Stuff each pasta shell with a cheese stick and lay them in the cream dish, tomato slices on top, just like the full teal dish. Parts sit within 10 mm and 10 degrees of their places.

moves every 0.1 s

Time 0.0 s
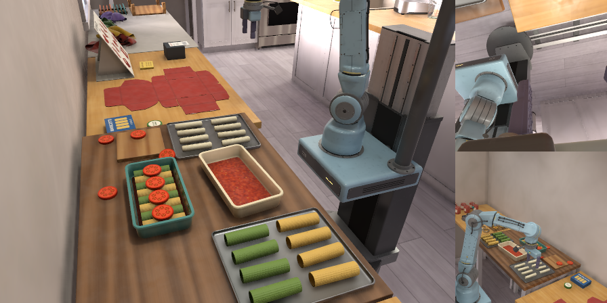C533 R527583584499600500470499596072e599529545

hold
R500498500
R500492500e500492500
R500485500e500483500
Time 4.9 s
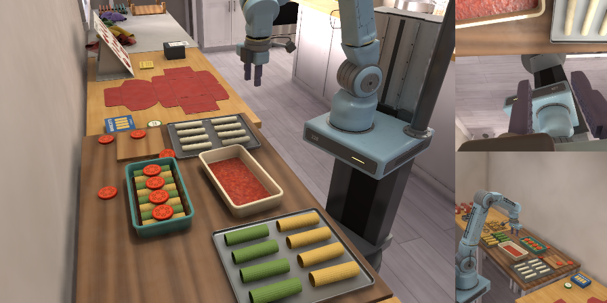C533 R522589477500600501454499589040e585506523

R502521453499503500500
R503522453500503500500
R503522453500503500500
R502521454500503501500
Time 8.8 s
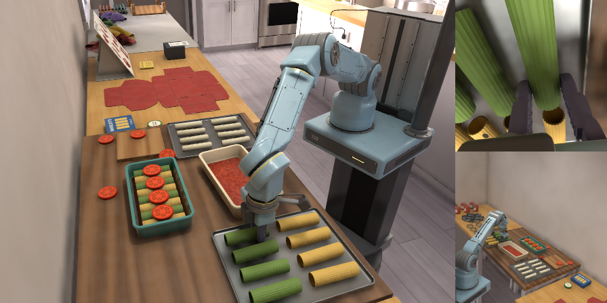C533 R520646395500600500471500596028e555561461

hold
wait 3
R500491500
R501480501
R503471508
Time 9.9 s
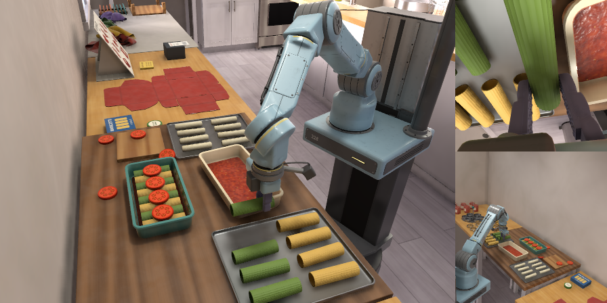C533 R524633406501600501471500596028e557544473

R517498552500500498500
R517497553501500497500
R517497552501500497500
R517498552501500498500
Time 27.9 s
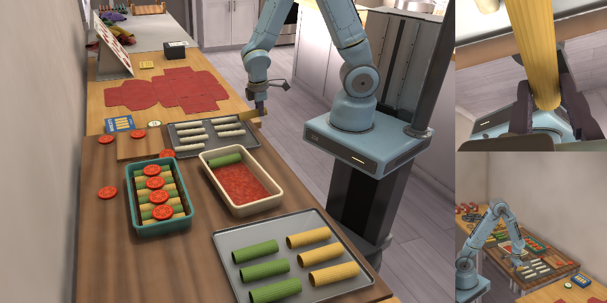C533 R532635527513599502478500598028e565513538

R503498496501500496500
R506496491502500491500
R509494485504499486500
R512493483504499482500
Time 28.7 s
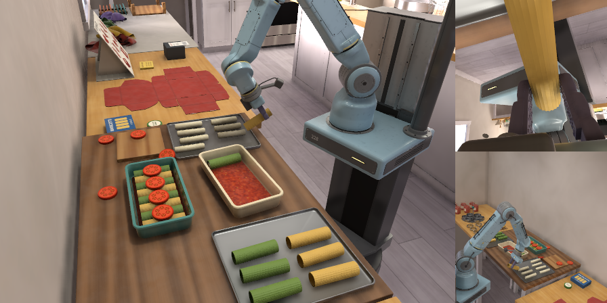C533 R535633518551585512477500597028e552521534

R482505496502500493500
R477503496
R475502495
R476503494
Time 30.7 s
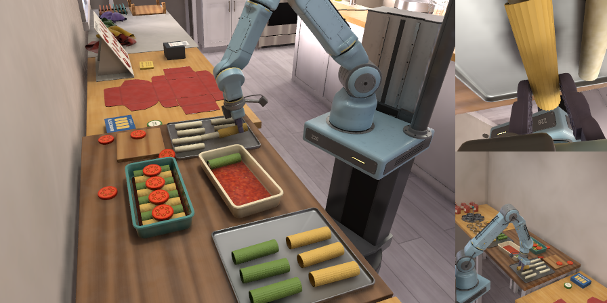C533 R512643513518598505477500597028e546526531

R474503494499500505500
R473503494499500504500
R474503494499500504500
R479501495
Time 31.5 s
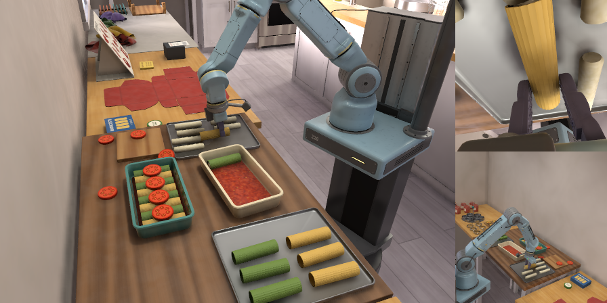C533 R498644510512599503477500597028e541532531

hold
hold
hold
hold
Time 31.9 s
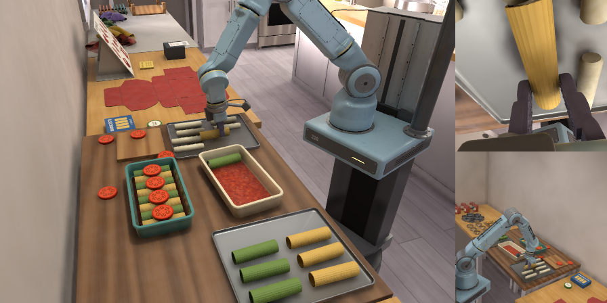C533 R498644510512599503477500597028e541532531

R502492500500500501500
R503483500500500502500
R505472496501500504500
R506468488503499506500
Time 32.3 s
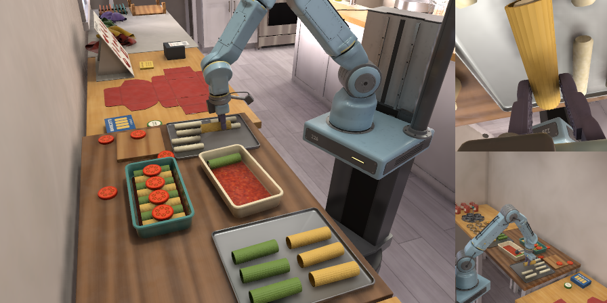C533 R500635509507600504477498597028e546527531

R508478473508496506500
R509492460513495504500
R508500453515495503500
R509501452516495503500
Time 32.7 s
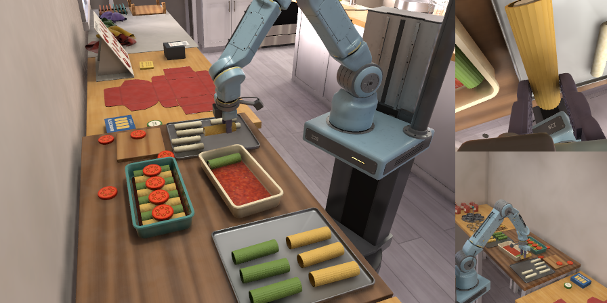C533 R504631491500597523471478593028e552524514

R509501453516495503500
R508501453516495502500
R508501455515495502500
R508501459513495502500
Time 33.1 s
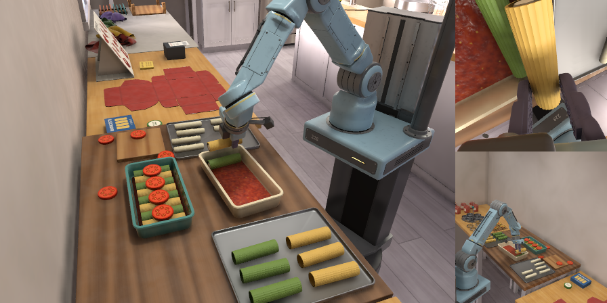C533 R507632471494589545466456583028e555531492

R506500469510496502500
R504500480507497501500
R502501491
R500500497501500501500
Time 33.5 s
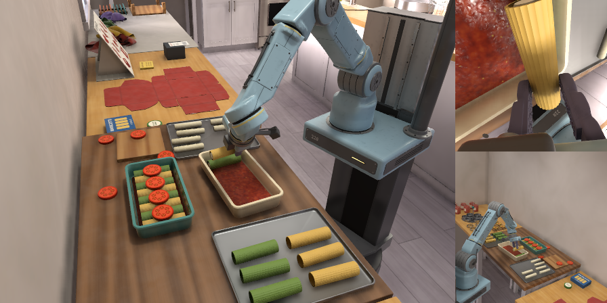C533 R509632464491585552464449578028e556536482

hold
R500500500500500500500
R500502500
R501509501
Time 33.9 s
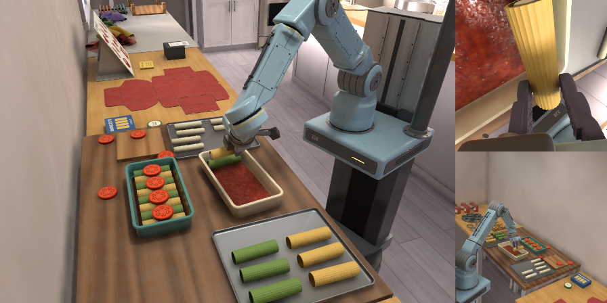C533 R509633463491585552464448578028e556536482

R501517501499499499500e492507500
R501524501e489512498
R500526501
R499521502
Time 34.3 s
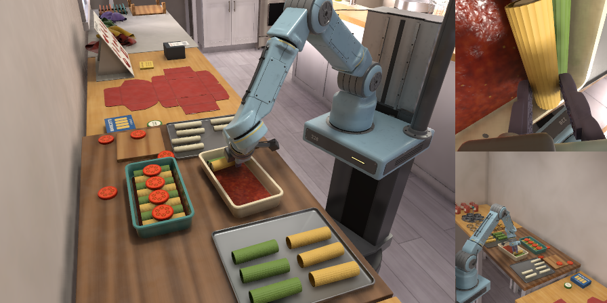C533 R509642464492585552463449578028e553541481

R498513504
R499506504
R500502501500500500503
hold
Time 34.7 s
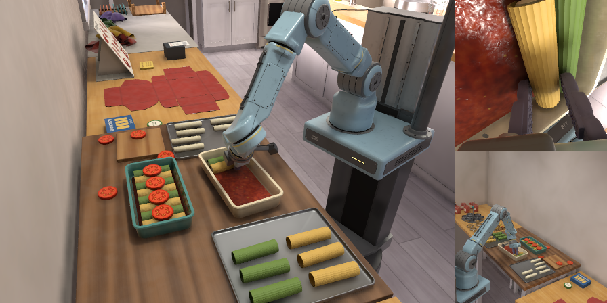C533 R509646465492585552463449578031e551543480

hold
hold
hold
hold
R500494497
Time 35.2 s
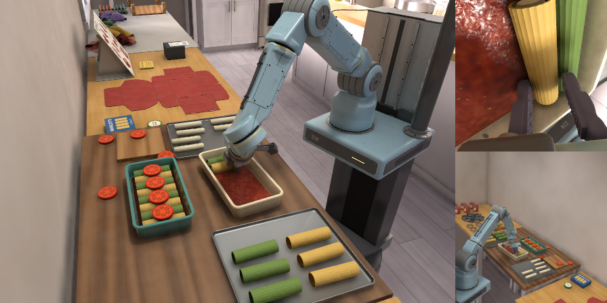C533 R509645465492585552463449578031e551543480

R501487495
R501477495
R501470494499500500509
R503471482497500500500
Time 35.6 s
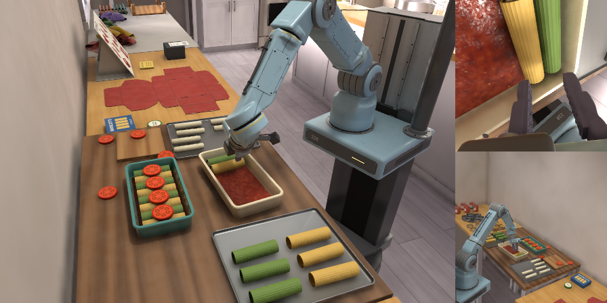C533 R509634462491586550463450578036e555538482

R507478468494501499500
R509490457492501499500
R510500451491501499500
R511504448490501498500
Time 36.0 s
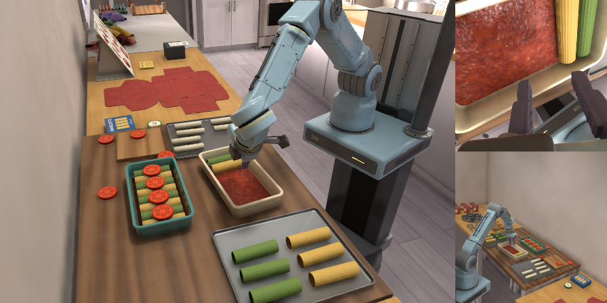C533 R513630445493591542464459584040e557539478

R511504447489501498500
R511504449489502499500e497516486
R511505448489502499500
R511504448489501499500
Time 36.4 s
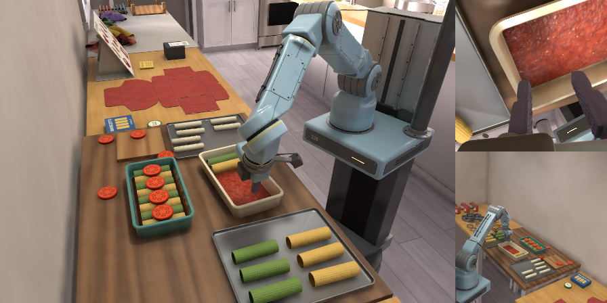C533 R519632419497597524465476590040e557546471

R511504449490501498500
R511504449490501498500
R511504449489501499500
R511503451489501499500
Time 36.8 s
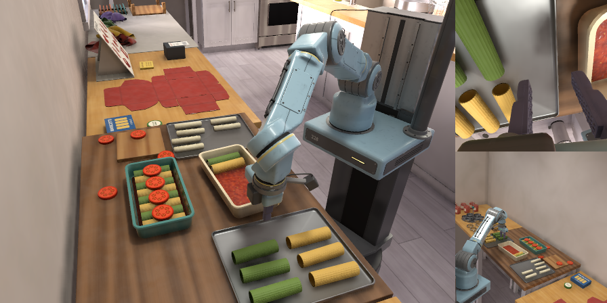C533 R524634397499600509466491594040e558556463

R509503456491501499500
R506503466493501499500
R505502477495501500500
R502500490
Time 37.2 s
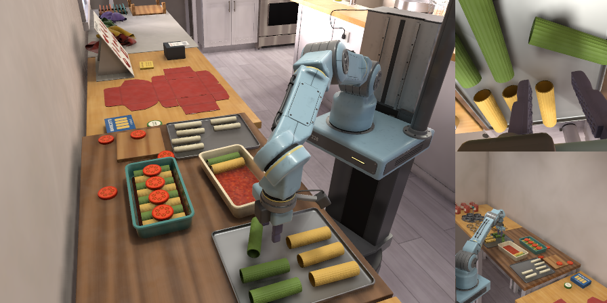C533 R527635384500600500467500594040e560565456

R500500497499500500500
hold
hold
R501500504500496500500
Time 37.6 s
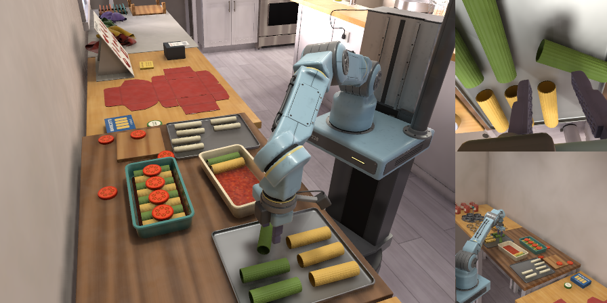C533 R526635384500600500466500594040e560565455

R501500508500490500500
R502500513500483500500
R503501518500477500500
R504500521500473500500e490480520
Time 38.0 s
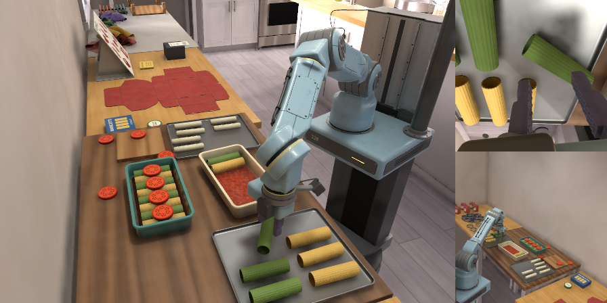C533 R527635389500600500445500584040e558559460

R504500522500471500500
R503500522500471500500
R504500522500472500500
R504500521500473499500
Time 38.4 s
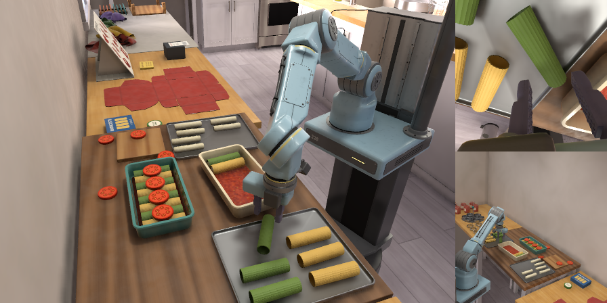C533 R529635398500600500415500552040e554551469

R503500519500475499500
R502500515500481500500
R502500510500487500500
hold
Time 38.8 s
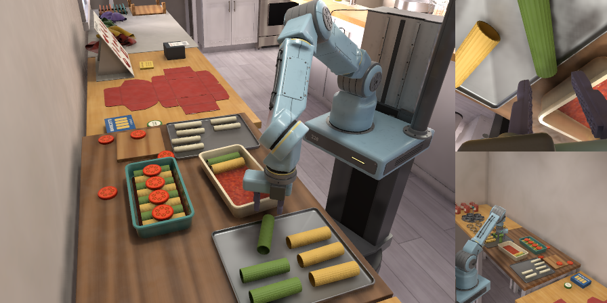C533 R530635405501600500403501523040e552547475

R500500501500499500500
hold
hold
R498506497500500500497
R497512495
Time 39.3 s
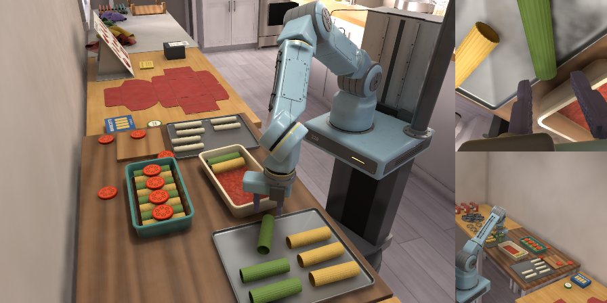C533 R530637405500600500403500523037e552548474

R497518494
R498521495500500501500
R498519497
R499515499
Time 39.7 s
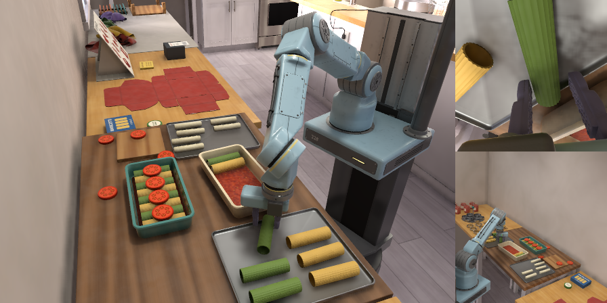C533 R529644403500600500403500523037e551553471

R500508500
hold
hold
R500500500500500500493
hold
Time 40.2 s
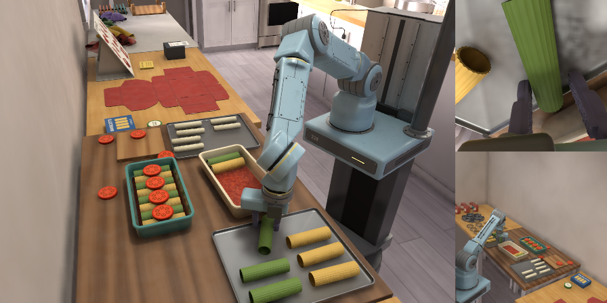C533 R529646403500600500403500523037e550554470

hold
hold
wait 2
R500500500500500500497
hold
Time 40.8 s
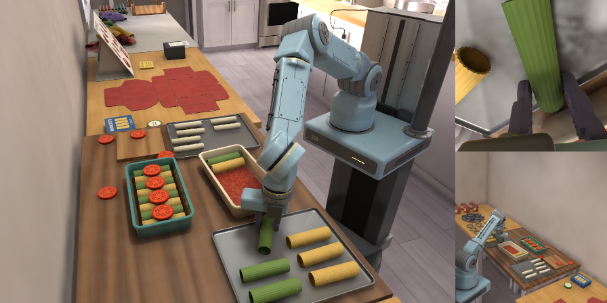C533 R529646403500600500403500523030e550554470

hold
hold
hold
hold
R500491500
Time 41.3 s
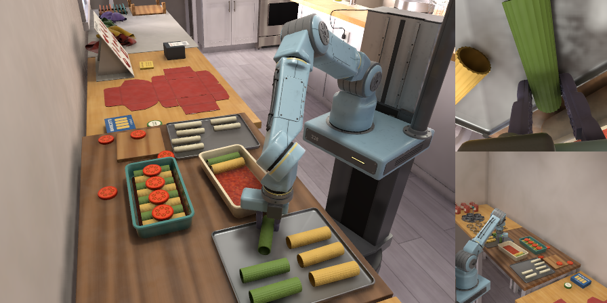C533 R529646403500600500403500523028e550554470

R500482501
R499472506500502500500
R497469514500505499500
R494476530501510499500e498475526
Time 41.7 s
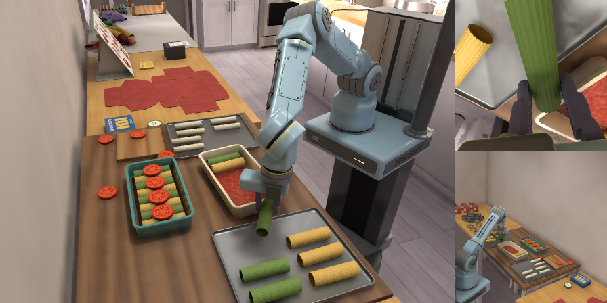C533 R528634407500600500404500528028e552547475

R491489545502514498500
R489495551502516498500
R490496551501516498500
R491496551501516498500
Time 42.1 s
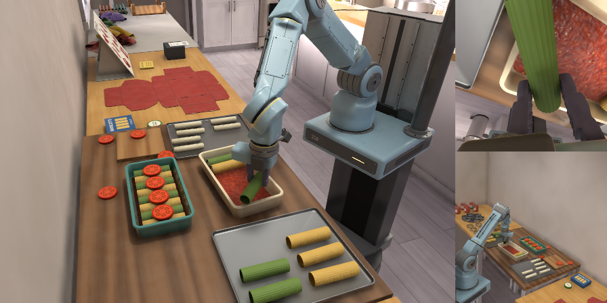C533 R524631430503600501414502551028e550537489

R490496551502516498500
R490495551502516498500
R490495551502516498500
R490496551502517499500
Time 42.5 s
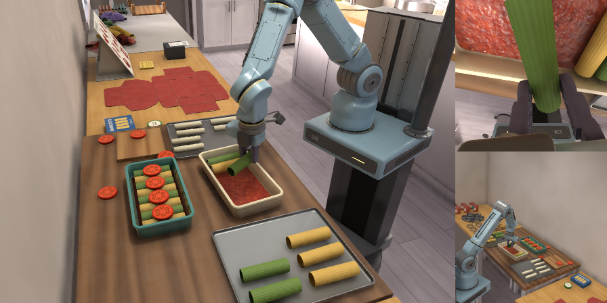C533 R519630452506600503429503571028e551529502

R490497550502517498500
R490497549501516498500e501490529
R490499551502516498500e501492529
R490503551502516498500e500494525
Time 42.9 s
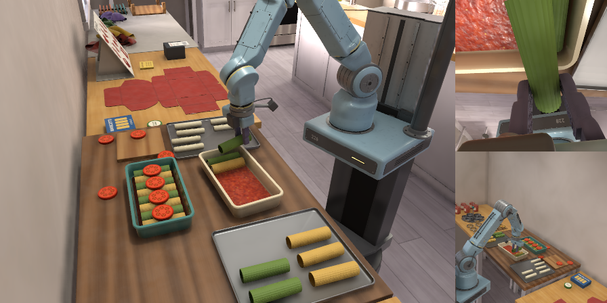C533 R515629472509600503447503584028e552524515

R490506549502516499500e499496522
R491509546502514499500
R492511542502513498500
R494511532502510499500
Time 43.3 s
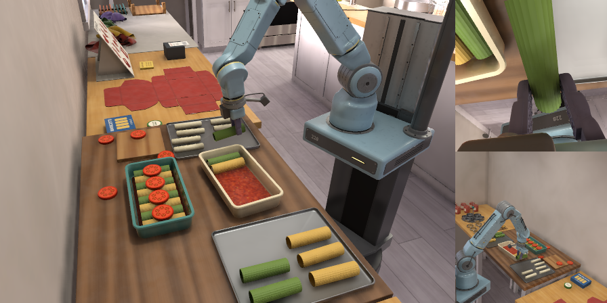C533 R511633494513599503469501595028e551523524

R495508521502507500500
R498503511
hold
R500500500
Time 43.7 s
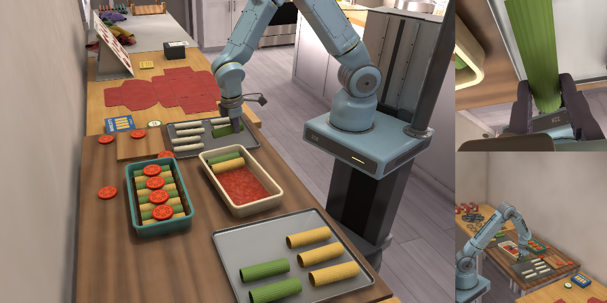C533 R510634498513599504473500596028e550524526

hold
hold
hold
R496498504501500496500
R490497511502501491500
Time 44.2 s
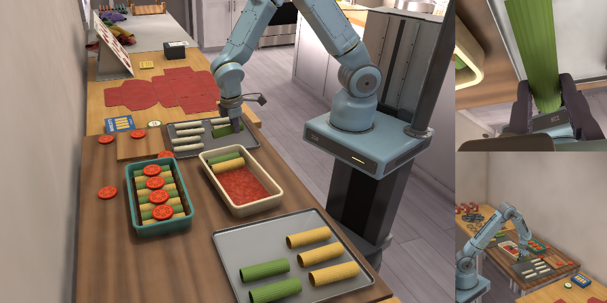C533 R510634499514599504473500596028e549524526

R483496518503501487500
R480495522504501483500
R480496519504501482500
R483500513504500484500
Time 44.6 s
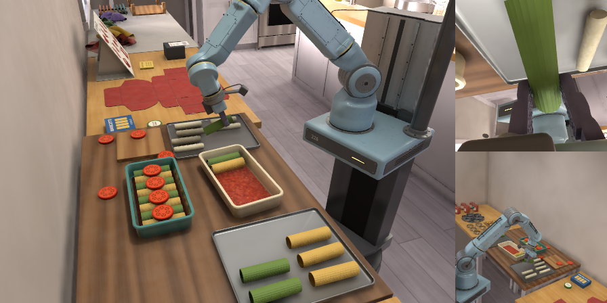C533 R501632507538592509475501597028e539533529

R487505506504500485500
R490508500503500487500
R492509498502500493500
R492509498
